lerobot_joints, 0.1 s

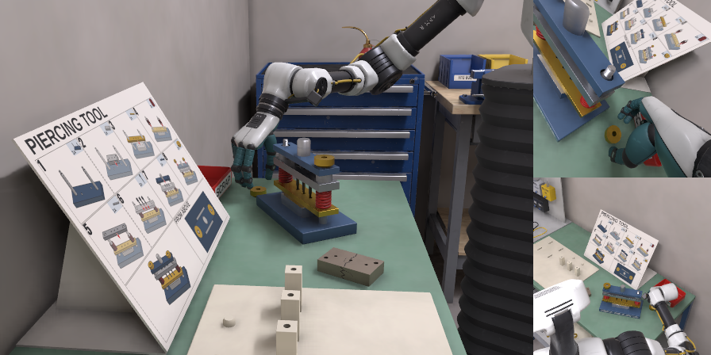R joints 5 45 90 40 -58 8, 468 -501 900, 0 0 -100, 99 -12 0, 52, tips 15 13 124, 24 80 125, 6 80 125, -10 40 66, -21 39 59. Torso joints 426. Base. Camera 1341 159 1263, -77 -56 -31, -58 81 -2
{"j1.pos": 4.7, "j2.pos": 45.5, "j3.pos": 90.1, "j4.pos": 40.4, "j5.pos": -57.9, "j6.pos": 8.2, "grip.pos": 54, "thumb_x.pos": 14.8, "thumb_y.pos": 13.5, "thumb_z.pos": 124.1, "index_x.pos": 24.1, "index_y.pos": 80.4, "index_z.pos": 125.2, "middle_x.pos": 6.4, "middle_y.pos": 80.1, "middle_z.pos": 124.9, "ring_x.pos": -9.5, "ring_y.pos": 40.1, "ring_z.pos": 65.5, "little_x.pos": -21.3, "little_y.pos": 38.9, "little_z.pos": 59.4, "t1.pos": 425.8, "forward.pos": 0.0, "left.pos": 0.0, "turn_left.pos": 0.0}

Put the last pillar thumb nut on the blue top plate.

{"j1.pos": 4.9, "j2.pos": 45.2, "j3.pos": 89.7, "j4.pos": 40.3, "j5.pos": -57.8, "j6.pos": 7.9, "grip.pos": 55, "thumb_x.pos": 14.9, "thumb_y.pos": 13.4, "thumb_z.pos": 124.1, "index_x.pos": 24.1, "index_y.pos": 80.3, "index_z.pos": 125.2, "middle_x.pos": 6.4, "middle_y.pos": 80.2, "middle_z.pos": 124.9, "ring_x.pos": -9.6, "ring_y.pos": 40.1, "ring_z.pos": 65.6, "little_x.pos": -20.7, "little_y.pos": 38.7, "little_z.pos": 58.8, "t1.pos": 425.8, "forward.pos": 0.0, "left.pos": 0.0, "turn_left.pos": 0.0}
